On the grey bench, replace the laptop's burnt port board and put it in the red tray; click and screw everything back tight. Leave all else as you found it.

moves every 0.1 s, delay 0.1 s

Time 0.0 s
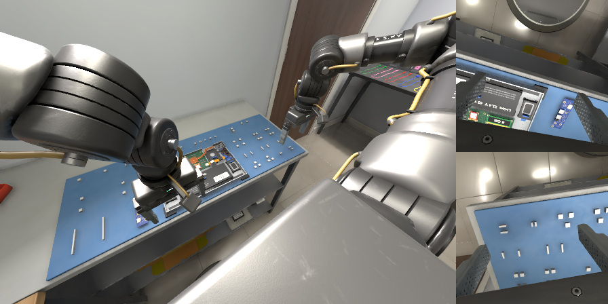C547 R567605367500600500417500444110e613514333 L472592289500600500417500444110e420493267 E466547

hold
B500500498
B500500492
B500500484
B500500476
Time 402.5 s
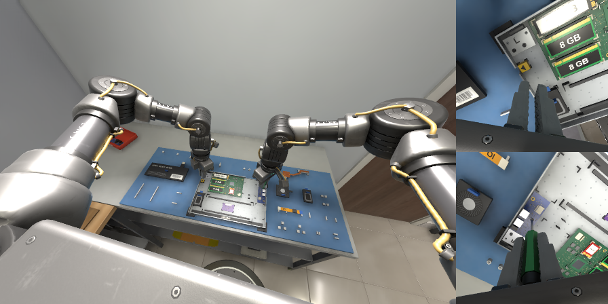C548 R539646333500600500426500432016e589550311 L472651348492599494561500421009e425553344 E514548

R500500500500443500500e494485501
R501500500500442500500
R500499500500442500500
R500500500500442500500
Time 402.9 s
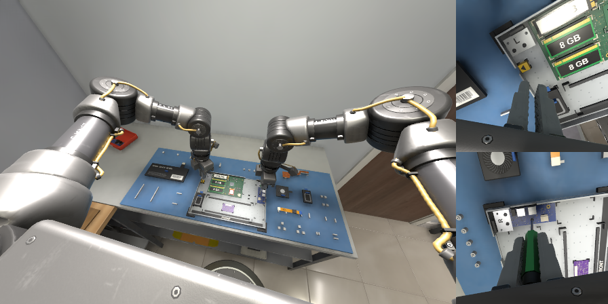C548 R539647333500600500500500400016e587545311 L472652348492599494561500421009e425554344 E514548

R500500500500443500500e492486500
R500500500500442500500
R500499500500443501500
R500499500500443501500
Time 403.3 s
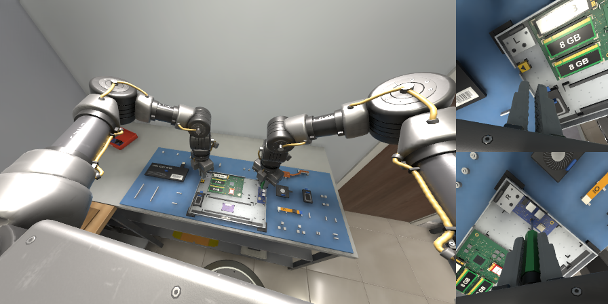C548 R539646333500600500574500433016e584540312 L472651348492599494561500421009e425553344 E514548

R500500500500443500500e494494500
R500500500501442500500
R500500500500442500500e499499500
R499499500500443500500e501500500
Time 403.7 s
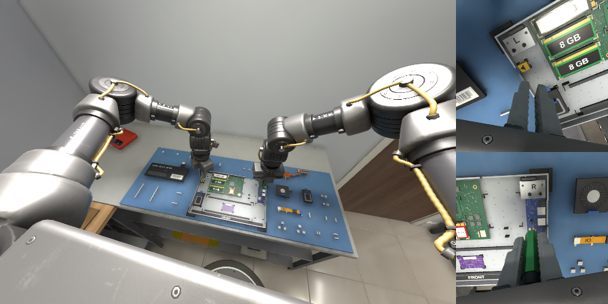C548 R539646333500600500600500510016e581536311 L472651348492599494561500421009e425553344 E514548

R499500499500443500500e502502500
R500500499500442500500
R500500499500442500500e501501500
R500499500500443500500
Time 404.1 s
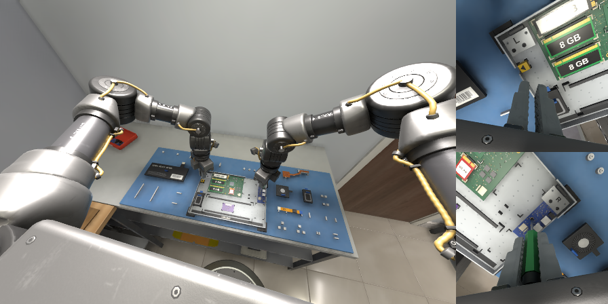C548 R539646333500600500560500580016e581536311 L472651348492599494561500421009e425553344 E514548

R500500500500443500500e501501500
R500500500500446500500e502502500
R500501499500466500500
R501502500500487500500e505506500
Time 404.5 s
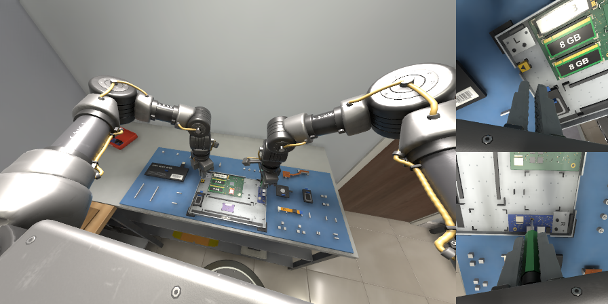C548 R539646333500600500487500599016e581536311 L472651348492599494561500421009e425553344 E514548

R500503500
R500503500
R500502500500500500500
hold
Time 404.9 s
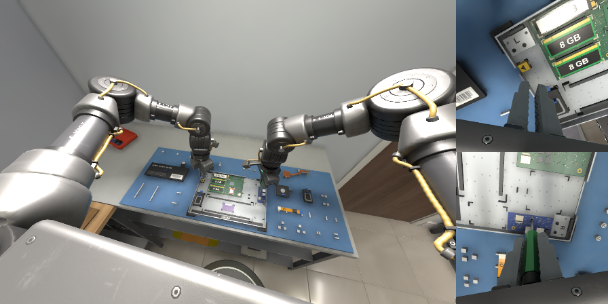C548 R539646333500600500482500598016e582538312 L472651348492599494561500421009e425553344 E514548

hold
R500502500500507500500
R500502500499518500500
R500503500500534500500
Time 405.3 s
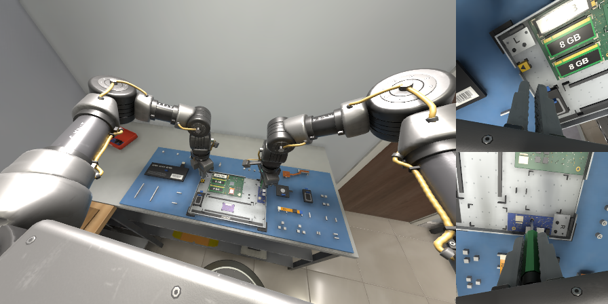C548 R539646333500600500489500599016e583538312 L472651348492599494561500421009e425553344 E514548

R500503500500549500500
R500503500500556500500
R500503500500558501500
R501503500500558500500
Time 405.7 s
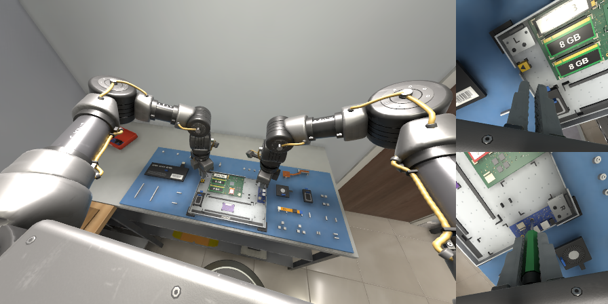C548 R539646333500600500554500584016e585543312 L472651348492599494561500421009e425553344 E514548

R500503500500558500500e508514500
R500503500500558500500
R500503500500559500500
R501503500500559500500
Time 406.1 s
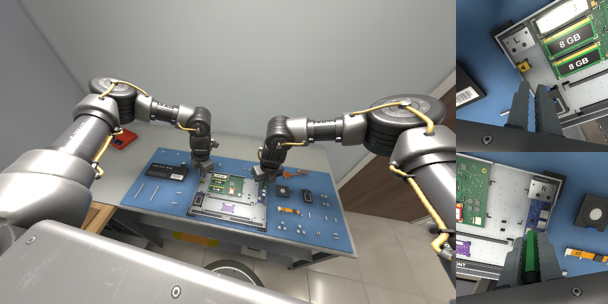C548 R539647334500600500599500517016e588549312 L472651348492599494561500421009e425553344 E514548

R501503500500559500500e505514499
R501503500500558500500e502506500
R501503500500559500500e501503500
R501503500500559500500e502503499
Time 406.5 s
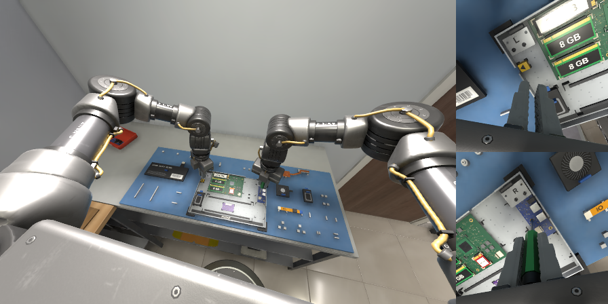C548 R539646334500600500579500438016e590553311 L472650348492599494561500421009e425553344 E514548

R500503500500558500500e499501501
R500503500500559500500
R500503500500558499500e499501500 Le501500500
R500503500500559500500e499501501
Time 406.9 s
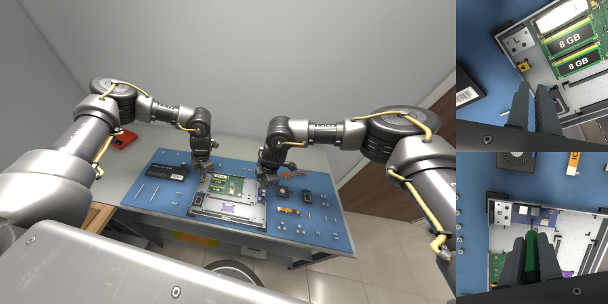C548 R539647334500600500497500400016e590554311 L472651348492599494561500421009e425553344 E514548

R500503500500558500500e499500501
R501503500500558500500e500502501
R500503500500559500500e500500500 Le501501500
R500503499500558500500e500501500
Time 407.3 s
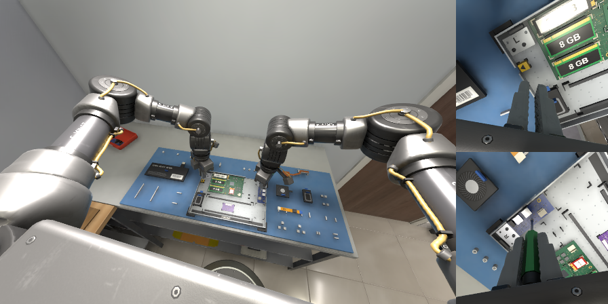C548 R539647334500600500431500428016e590553311 L472651348492599494561500421009e426553344 E514548

R500503499500554500500
R500503500500535500500
hold
R501503500500503500500
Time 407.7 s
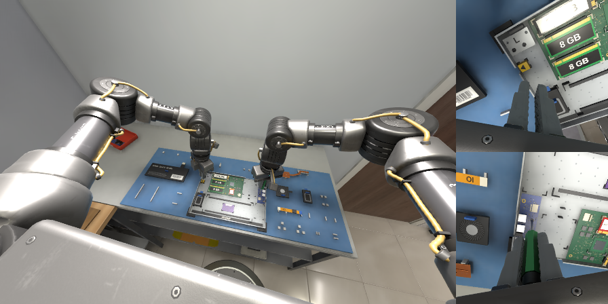C548 R539648333500600500402500481016e590556311 L472652348492599494561500421009e426554344 E514548

R500503500500501500500
hold
R500501500500496500500
R500498499500489500500
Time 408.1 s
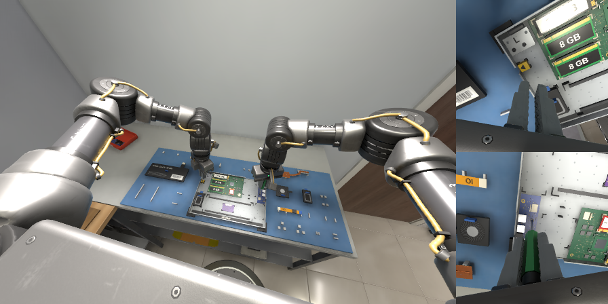C548 R539648333500600500402500481016e590556311 L472652348492599494561500421009e426554344 E514548

R500496499500475500500e499490501
R500496500500458500500e497485501 Le500501500
R500498500500447500500e496486501
R500499500500444500500
